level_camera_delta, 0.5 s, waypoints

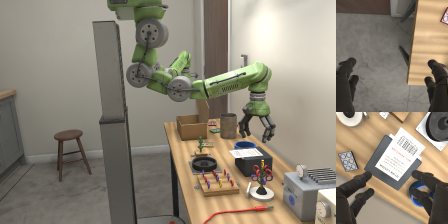R 337 375 1026, -1 100 -1, -68 0 74, 72, tips 18 -44 146, 18 44 146, -18 43 146, -18 -44 146. L 110 344 1866, 0 100 0, 10 0 -99, 126, tips 18 74 147, 18 -74 147, -18 -74 147, -18 74 147. Base. Camera 1315, -1 24 97, 100 5 0

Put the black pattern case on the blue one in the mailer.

R578548367508480493501t500500500i500500500m500500500r500500500 L500500499 B500500500
